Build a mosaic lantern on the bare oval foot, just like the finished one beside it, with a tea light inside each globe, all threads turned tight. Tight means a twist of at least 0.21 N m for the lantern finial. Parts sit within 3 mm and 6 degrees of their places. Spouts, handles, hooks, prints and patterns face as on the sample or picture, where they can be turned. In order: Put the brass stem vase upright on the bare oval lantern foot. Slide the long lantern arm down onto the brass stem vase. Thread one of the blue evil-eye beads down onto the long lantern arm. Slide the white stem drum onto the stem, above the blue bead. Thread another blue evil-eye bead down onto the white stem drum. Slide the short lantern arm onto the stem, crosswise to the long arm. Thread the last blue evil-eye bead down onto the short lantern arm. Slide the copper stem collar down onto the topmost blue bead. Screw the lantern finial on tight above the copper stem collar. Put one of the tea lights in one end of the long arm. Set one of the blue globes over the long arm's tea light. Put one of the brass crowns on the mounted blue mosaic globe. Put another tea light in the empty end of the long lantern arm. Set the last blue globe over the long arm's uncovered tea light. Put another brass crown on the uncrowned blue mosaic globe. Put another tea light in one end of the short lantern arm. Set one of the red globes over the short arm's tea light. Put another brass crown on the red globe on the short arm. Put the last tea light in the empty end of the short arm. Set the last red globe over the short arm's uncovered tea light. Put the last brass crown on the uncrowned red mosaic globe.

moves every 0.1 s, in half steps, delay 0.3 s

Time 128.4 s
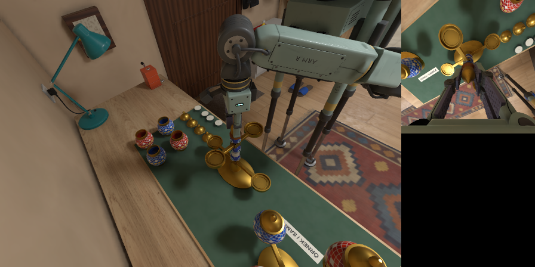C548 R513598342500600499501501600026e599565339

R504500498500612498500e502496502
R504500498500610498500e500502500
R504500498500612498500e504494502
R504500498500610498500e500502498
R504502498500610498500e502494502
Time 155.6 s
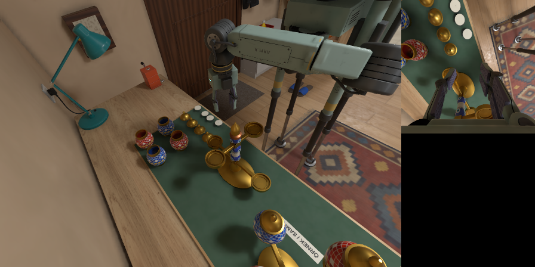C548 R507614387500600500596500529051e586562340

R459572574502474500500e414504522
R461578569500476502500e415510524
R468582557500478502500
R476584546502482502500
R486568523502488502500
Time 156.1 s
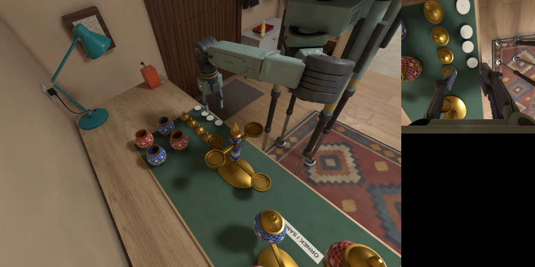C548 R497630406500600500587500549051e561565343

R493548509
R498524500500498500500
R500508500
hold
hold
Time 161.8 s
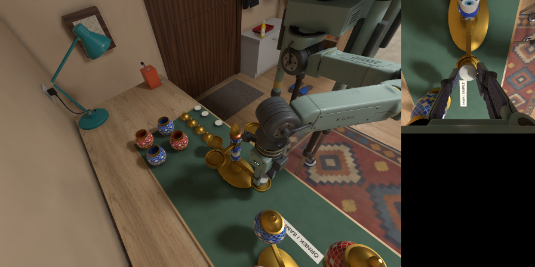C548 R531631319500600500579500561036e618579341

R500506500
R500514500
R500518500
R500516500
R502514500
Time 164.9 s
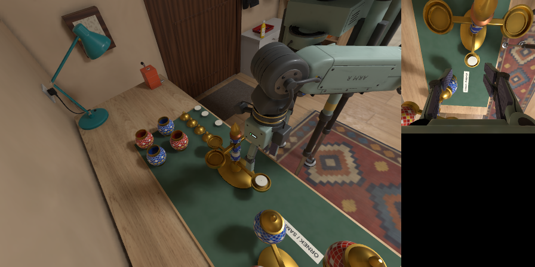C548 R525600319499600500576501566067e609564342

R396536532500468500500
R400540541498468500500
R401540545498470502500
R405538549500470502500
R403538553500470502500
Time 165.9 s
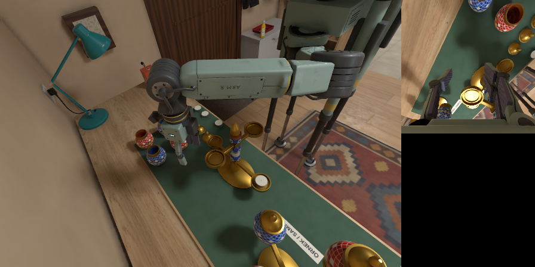C548 R474611335500600500533500594067e563563343

R410540558500470502500
R410542556500470502500
R417546552500472502500
R425548547498476502500
R449544531498482502500
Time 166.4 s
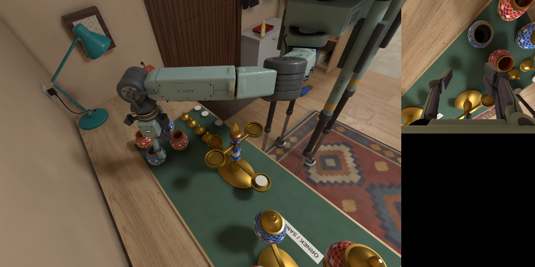C548 R450620350500600500507500600067e540568351

R470536519500490502500
R489522505
R496508502500498500500
hold
hold
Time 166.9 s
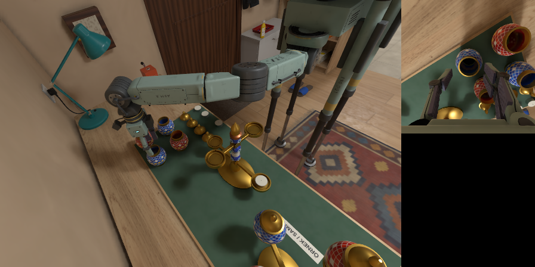C548 R434631360500600499489501599067e524575361

R502514498
R500528498500502500500
R500532498
R500526500
hold
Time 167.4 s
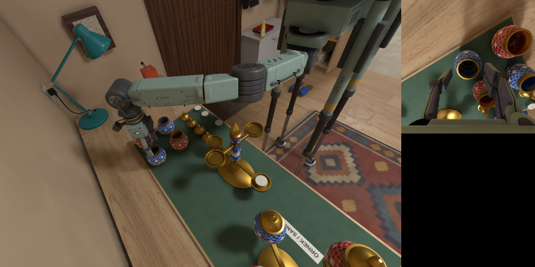C548 R433633360500600499487501599067e524576362

R500504500
hold
hold
R500500500500500500480
hold
hold
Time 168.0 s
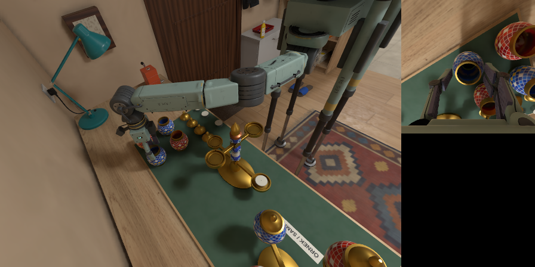C548 R433639360500600499488501599067e524578361

hold
hold
hold
R502492496
R509478489500500500494
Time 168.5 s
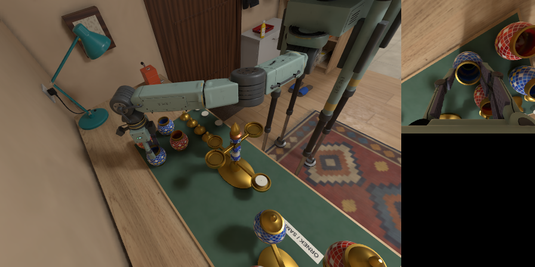C548 R433639360500600499488501599052e524578361

R523464468
R542460442
R558464421
R565468412
R565470408
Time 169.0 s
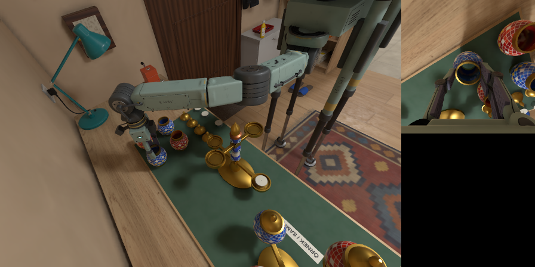C548 R436635357500600499488501599052e526576359

R565472410
R567474408500498500500
R567474408
R567474410
R571476410
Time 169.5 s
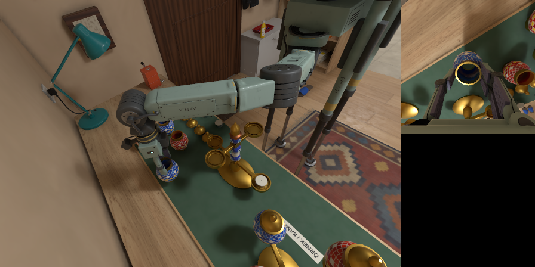C548 R453626333500600500488500599052e541572349

R574476415
R578474419
R583472428
R590472438
R599472455
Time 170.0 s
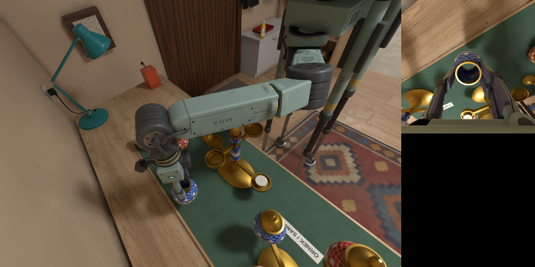C548 R472620309499600500488500599052e554570343

R607474476
R608476502
R606478530
R599482554
R594488567e613496511
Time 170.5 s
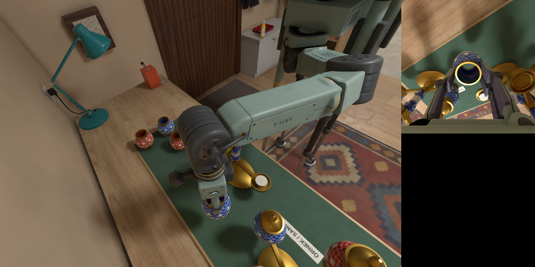C548 R494613298499600499488501599052e574566339

R590494569e605504514
R586502567
R569510555502498498500
R545520538
R520522520
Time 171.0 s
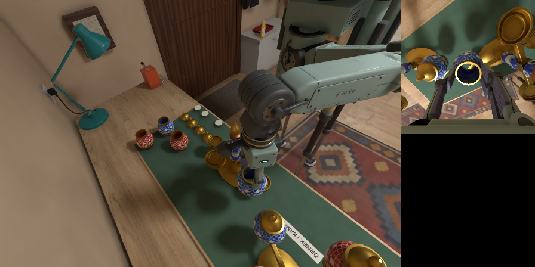C548 R522610312499600498488501599052e605562342

hold
hold
R500500500
hold
R500504500
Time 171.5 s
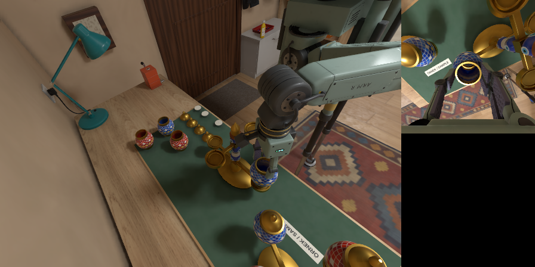C548 R531613319500600499487501599052e617562345

R498510500
R498516500
R500516500
R502514500
R502514500
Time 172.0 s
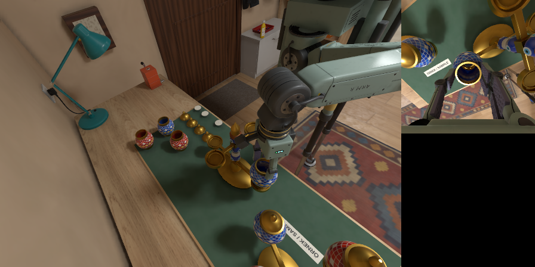C548 R531615319500600499487501599052e617563345

R500514500
R500514500
R500510500
hold
R500500500
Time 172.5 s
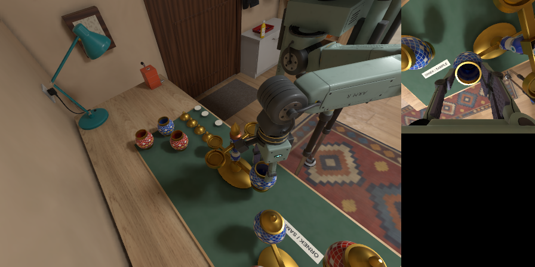C548 R531619319500600499487501599052e617565345

hold
hold
R500500500500500500513
hold
hold
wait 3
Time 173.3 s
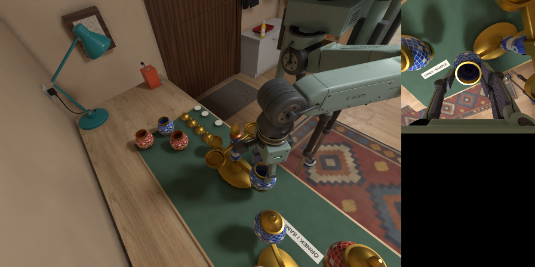C548 R531620319500600499487501599056e617565344

R500490500
R500472502
R500452518500502500500
R502440546500504500500
R503444579500506500500
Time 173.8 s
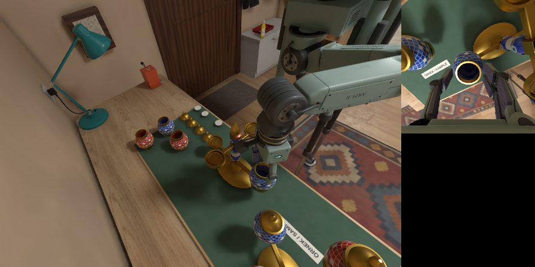C548 R531619319500600499487501599065e617565345

R502460601500508500500e513498507
R503476611500508500500e512514499
R501486615502508500500e506500503
R491488616502508498500
R475490614502510498500e465490491
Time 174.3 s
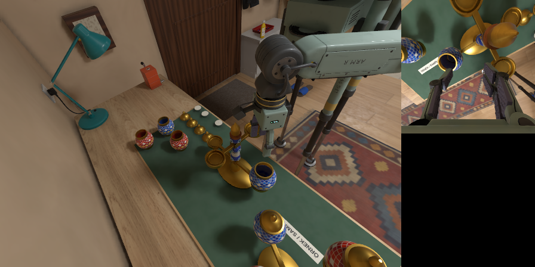C548 R531606333500600499491501600065e620560348

R456492604502510500500e436504476
R439492597502510500500e412500472
R420490585502510500500e386502469
R407492567502510500500e378498478
R398502555502508500500e378492492
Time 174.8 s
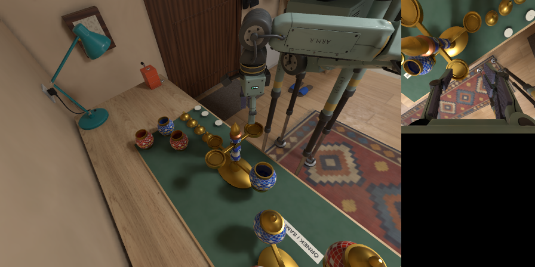C548 R525603365500600499500501600065e614558346

R397516548502508500500e378508494
R406542541500508502500e387536489
R421570531500508502500e408544491
R440594522500508502500
R458608516
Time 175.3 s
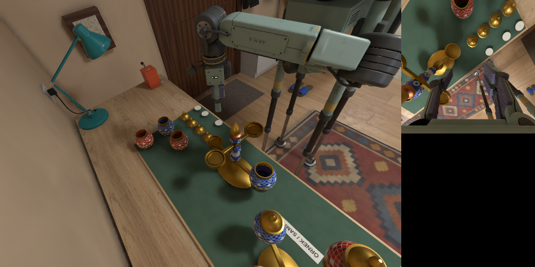C548 R503603380500600499507501600065e583558342

R475612510500504502500
R487612505
R496596500502504502500
R500568498
R500542498
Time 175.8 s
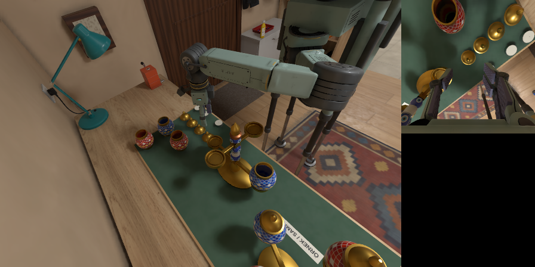C548 R488629386501600499513501599065e566569340

R500516500
hold
hold
hold
R498512500498500500462
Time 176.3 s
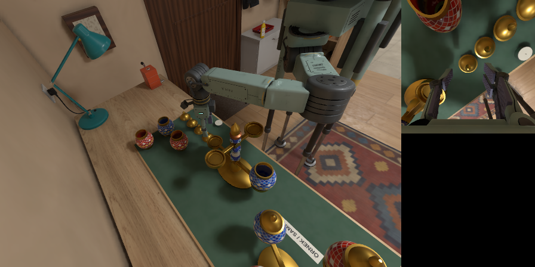C548 R488642386500600500514500599065e565576338

R498522500
R500528500
R500528500
R500524500
R500518500
hold
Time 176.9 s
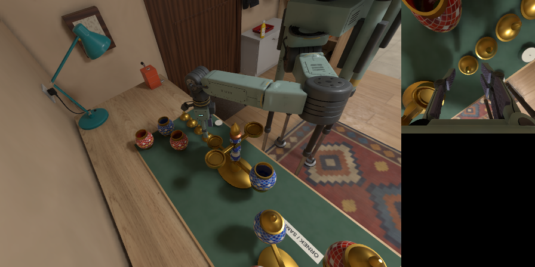C548 R487646386500600499514501599050e564578338

hold
hold
R500500500500500500481
hold
hold
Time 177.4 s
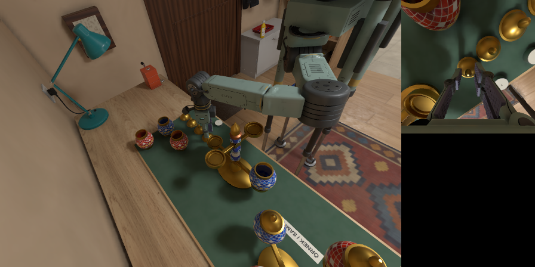C548 R488650386500600499514501599027e563580338

hold
hold
hold
hold
R500500500500500500496
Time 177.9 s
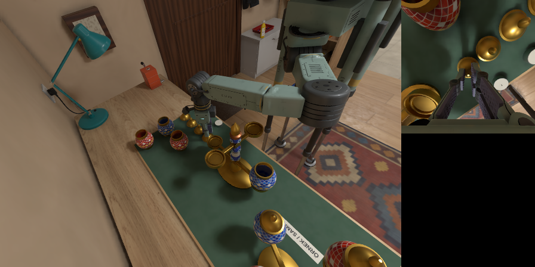C548 R488650386500600499514501599012e563580338

R500490500
R500472500
R500444498
R504418498
R508402497
R515396493e522460506
R523394490
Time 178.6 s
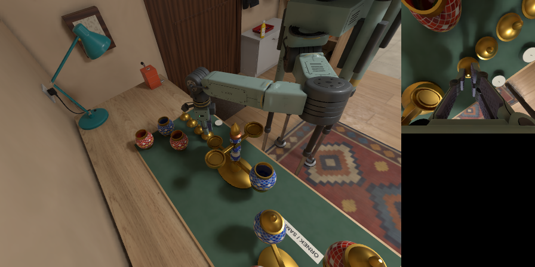C548 R488646386500600499514501599012e564577338

R534398485
R546406480
R561416474
R575434469
R588454462
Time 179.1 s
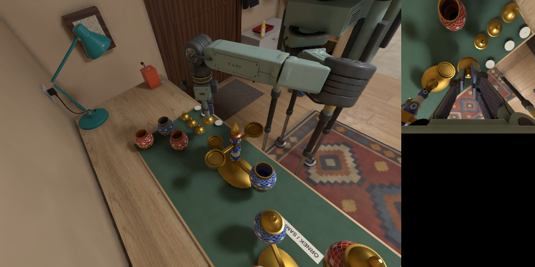C548 R492617384499600499514501599012e571566340

R593472455
R594482447
R585484434e602514510
R576484421500498498500e599504519
R561484407e580500522
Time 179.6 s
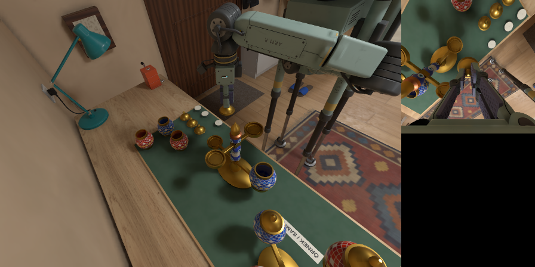C548 R510602376499600499514501599012e593563340

R542484400e562486526
R522486394e534486517
R509486390e508496505
R501492388
R497504387
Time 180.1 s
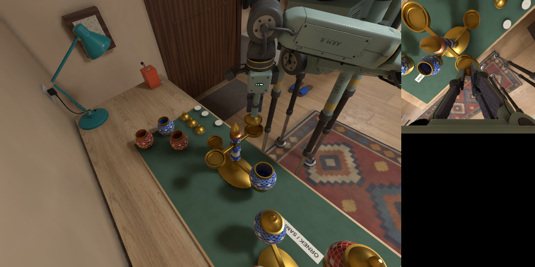C548 R529597357499600500514500599012e616564344

R496522399
R496546417e494502497
R495558443e502500500
R499552472e506508499
R499536492
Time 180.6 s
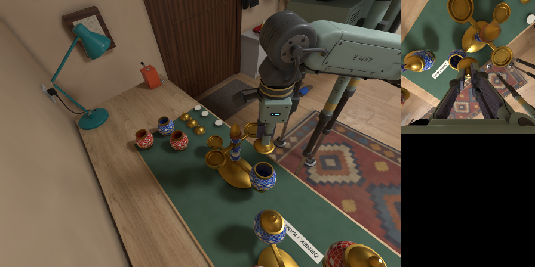C548 R531596326500600500514500599012e614566343

hold
hold
hold
R498510500
R500518500
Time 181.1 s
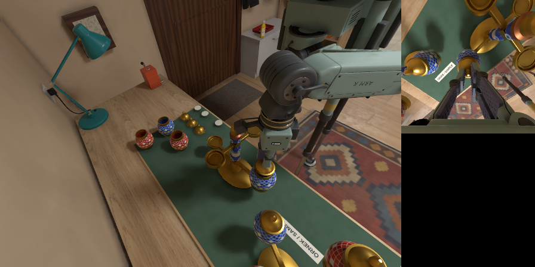C548 R531607319500600499514501599012e615567343

R500522500
R500516500
R500510500
hold
hold
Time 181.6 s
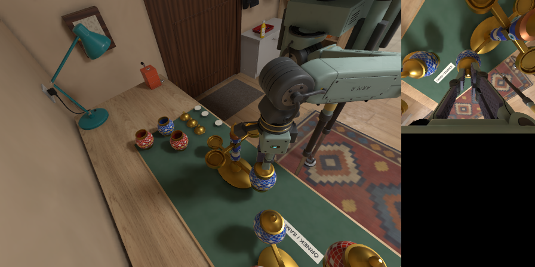C548 R531610319500600499514501599012e616569343

R500502500500500500539
hold
hold
hold
hold
hold
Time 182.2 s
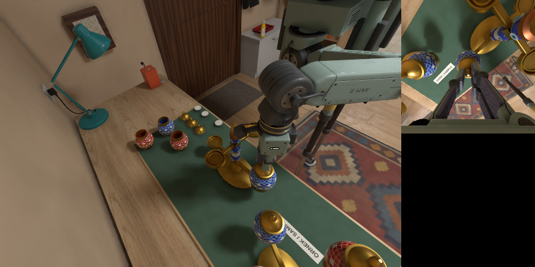C548 R531611319500600499514501599016e616569342

hold
hold
R500490500
R500472500
R500452504
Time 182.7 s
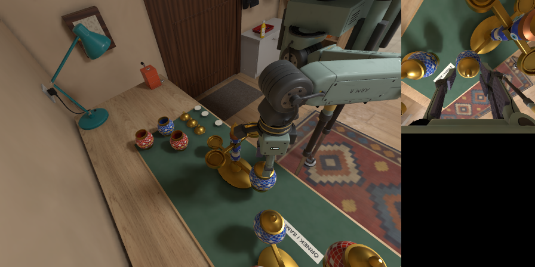C548 R531611319500600499514501599051e616569342

R499432512
R497432534500502500500
R496444568500504500500
R495472594500508498500
R496500604500508498500
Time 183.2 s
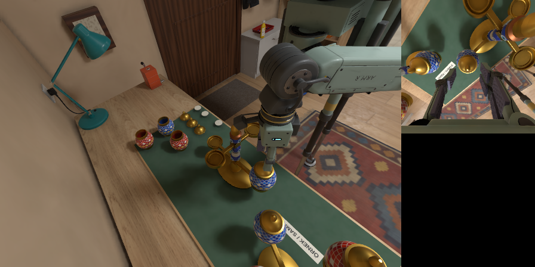C548 R530602320500600499514501599051e615565344

R494522608502508500500
R490534606502508500500
R486540605502508500500
R480540605502508500500
R474540602502508500500
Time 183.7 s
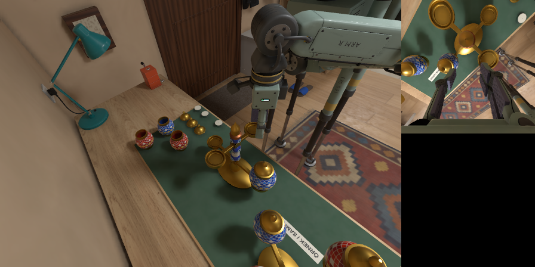C548 R529596342500600499519501598051e616560346

R466542601502510500500e446506481
R461540597502508500500e426520471
R453540596502508500500e412516473
R449540590502508500500e398526474
R447544587502508500500e393524482
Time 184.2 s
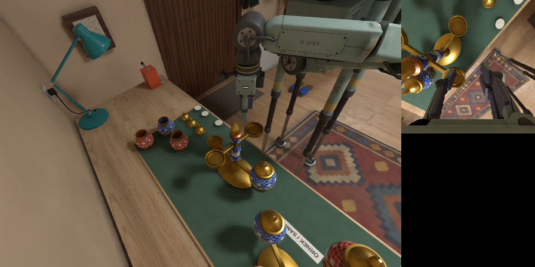C548 R523607369500600499527501596051e609559344

R446552583502508502500
R451562576500508502500e403508503
R455574566502508500500e402546495
R463588553502506500500e414560494
R474596538502504502500e440554496
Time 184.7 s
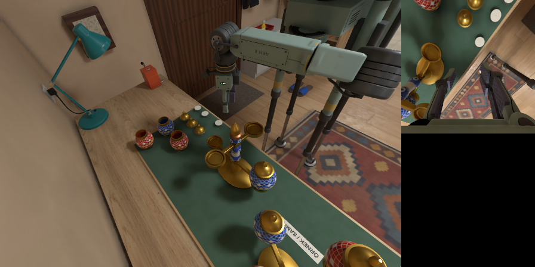C548 R510618392500600499534501594051e583563339

R486596523500504502500
R493584511500504502500
R496562504
R498538500
R500516500
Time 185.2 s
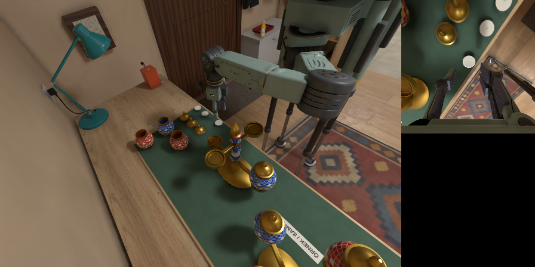C548 R502641405500600499538500592051e563574339

hold
hold
hold
R500512498
R500524498
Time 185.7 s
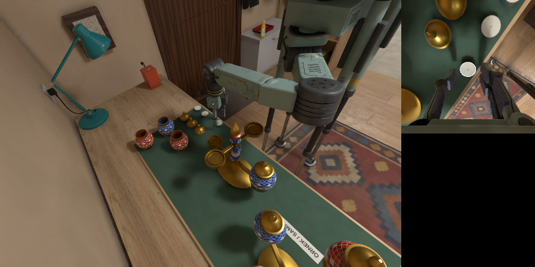C548 R501650406500600500539501592051e561578339

R500526498
R500518500
R500510500
hold
hold
hold
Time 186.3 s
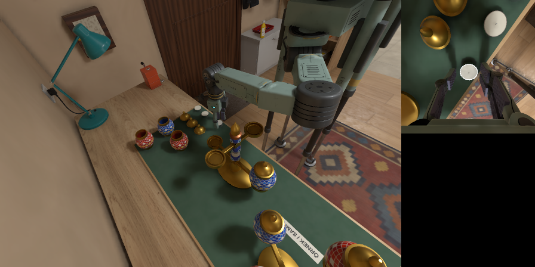C548 R501654405500600499539501592051e560580338

R500500500500500500483
hold
hold
hold
hold
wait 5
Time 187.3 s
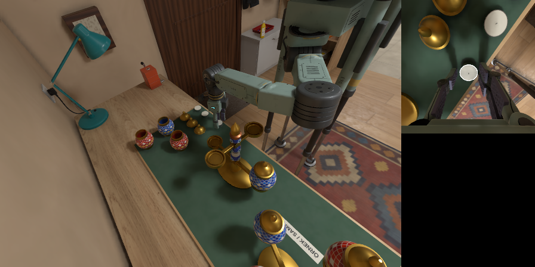C548 R501655405500600499539501592042e560581338

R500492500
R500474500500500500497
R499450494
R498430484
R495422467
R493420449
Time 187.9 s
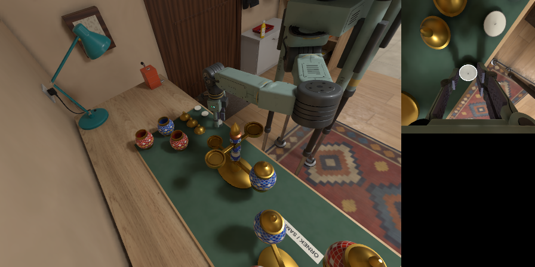C548 R501653405500600499539501592036e561580338

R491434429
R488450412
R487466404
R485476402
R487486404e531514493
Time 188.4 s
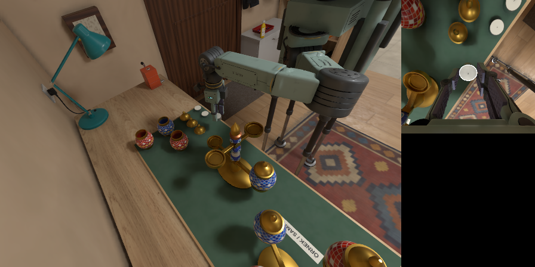C548 R500635397499600500539501592037e570572338

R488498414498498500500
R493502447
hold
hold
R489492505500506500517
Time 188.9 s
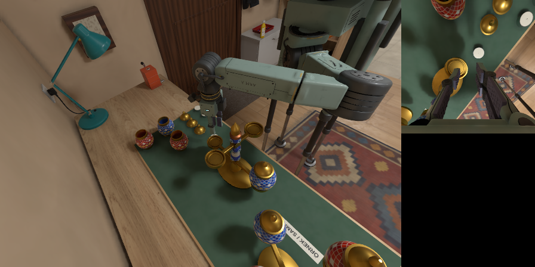C548 R497628371500600500539500592034e580575336

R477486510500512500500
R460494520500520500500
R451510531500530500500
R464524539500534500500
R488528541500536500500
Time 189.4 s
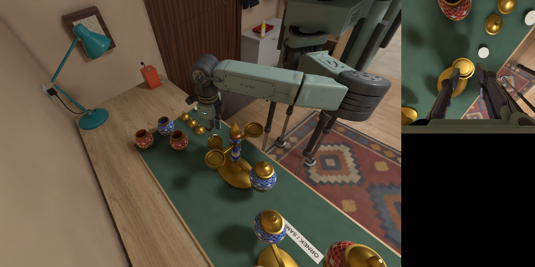C548 R494627369500600500542500591037e578574336

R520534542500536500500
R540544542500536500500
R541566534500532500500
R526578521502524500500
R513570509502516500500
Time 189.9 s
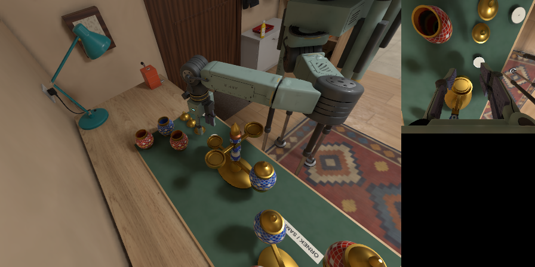C548 R489632379500600500567500574051e568578337

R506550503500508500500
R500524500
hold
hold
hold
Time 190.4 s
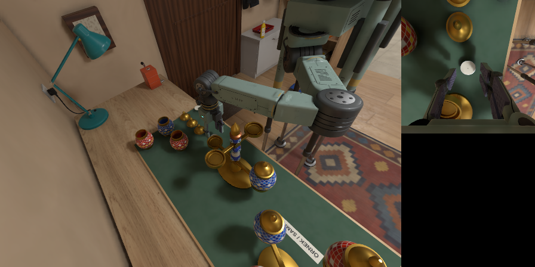C548 R495649384500600500580500560051e571586335

hold
R500512500
R500524500
R500526500
R500520500
hold
